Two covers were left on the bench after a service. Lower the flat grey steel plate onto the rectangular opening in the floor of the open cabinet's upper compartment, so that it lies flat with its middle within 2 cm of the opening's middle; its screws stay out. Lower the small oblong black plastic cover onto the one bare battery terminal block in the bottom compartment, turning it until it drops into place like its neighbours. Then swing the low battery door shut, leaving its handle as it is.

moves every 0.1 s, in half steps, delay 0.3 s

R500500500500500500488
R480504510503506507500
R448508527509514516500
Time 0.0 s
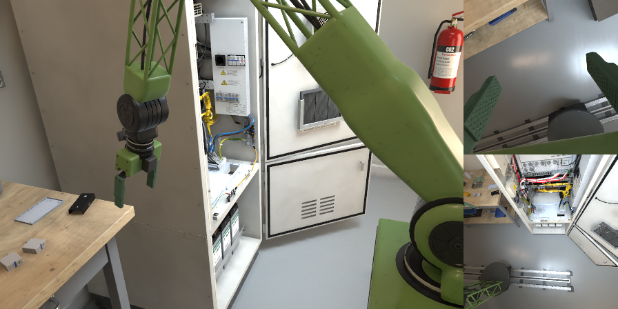C526 R430639474476596513554502584104e488473441

R427512538513520523500
R423514540514522524500
R423510540516522524500
R424512542518520523500
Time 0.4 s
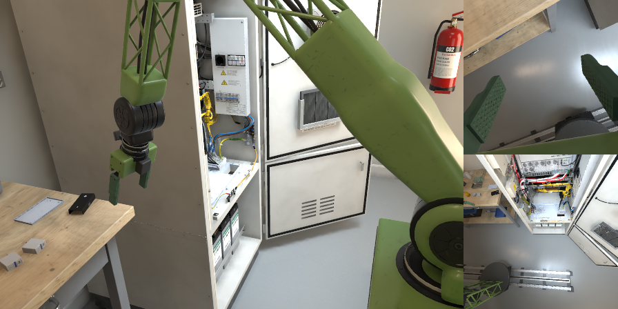C526 R421640479468592521561504579092e483477442

R426512541521522520500
R428510542523524514500
R430508541524524512500
R435510542526524511500
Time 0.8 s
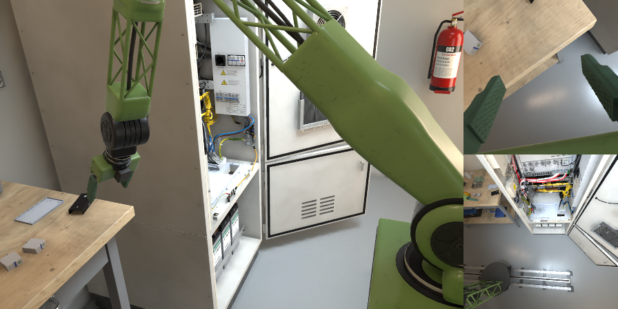C526 R404643488458583538573505569092e473486442

R439510540525526507500
R440508537524526505500
R441508537523526504500
R444510538522528502500
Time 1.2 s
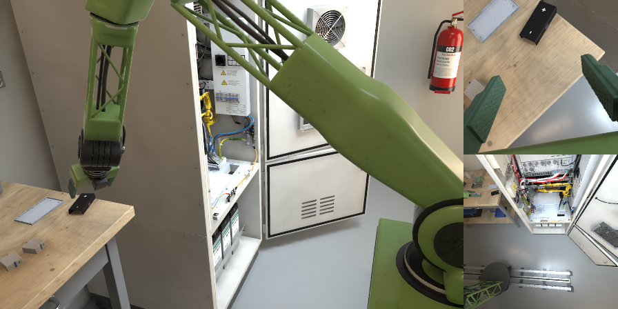C526 R390645497462571559584500554092e461497439

R445510535520530503500
R446508533518532501500
R450508531516534502500
R452510530513534501500
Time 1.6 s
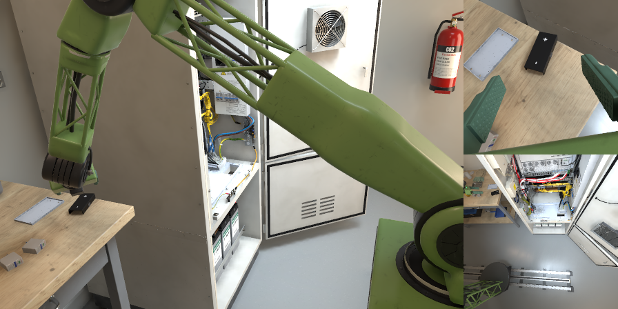C526 R378647506475560576594494535092e450511436

R451512528509534501500
R453512528505534502500
R452512526502534504500
R454514525498534505500
